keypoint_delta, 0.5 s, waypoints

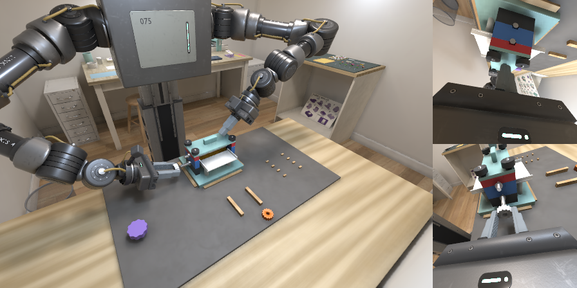R -131 444 460, 78 38 49, 53 0 -85, 30. L 28 364 562, -63 67 -40, 54 1 -84, 0. Base. Camera 497, 1 59 80, 100 -1 0

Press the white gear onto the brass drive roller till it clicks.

R509499507515502474484502524 L500500500503500496498500504 B500500500
